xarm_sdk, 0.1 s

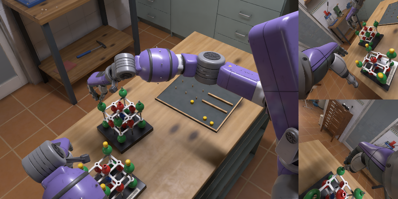R 732 -185 221, 14 -1 -99, 99 -3 14, 4, tips 15 38 124, 24 52 125, 6 62 126, -10 43 56. L 645 131 277, 0 0 -100, -62 79 0, 96, tips 15 12 123, 21 -106 124, 4 -106 125, -13 -107 122. Base. Camera 246 419 978, 28 -63 -73, -93 -35 -6
right.set_servo_cartesian([731.9, -185.2, 220.6, 171.9, 0.2, 88.2])
right.set_gripper_position(37)
right.move_thumb(14.6, 37.7, 124.3)
right.move_index(23.7, 52.0, 125.3)
right.move_middle(5.6, 61.8, 125.5)
right.move_ring(-10.2, 42.7, 56.1)
left.set_servo_cartesian([644.8, 131.5, 276.7, 180.0, 0.0, -141.9])
left.set_gripper_position(850)
left.move_thumb(15.1, 12.0, 123.1)
left.move_index(21.1, -105.7, 124.2)
left.move_middle(4.0, -106.2, 125.3)
left.move_ring(-12.5, -106.9, 121.5)
base.move(0.0, 0.0, 0.0)

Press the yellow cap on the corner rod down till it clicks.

right.set_servo_cartesian([731.4, -184.8, 220.5, 172.0, 0.1, 88.3])
right.set_gripper_position(0)
right.move_thumb(14.4, 47.8, 121.2)
right.move_index(22.9, 49.2, 124.3)
right.move_middle(5.5, 53.9, 122.4)
right.move_ring(-10.2, 42.8, 56.0)
left.set_servo_cartesian([644.8, 131.9, 276.6, 180.0, 0.0, -141.9])
